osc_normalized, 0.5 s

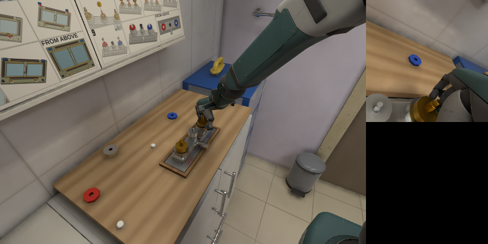R 508 -291 110, 3 4 -100, 78 -62 0, 30, tips 16 16 107, 16 78 108, 6 44 74. Base. Camera 268 228 553, 43 -67 -61, -85 -52 -2

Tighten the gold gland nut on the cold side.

[0.000, 0.000, 0.000, 0.000, 0.000, 0.000, 0.86, 0.017, 0.157, -0.057, 0.028, -0.164, -0.067, 0.000, 0.000, -0.021, 0.000, 0.000, 0.000]
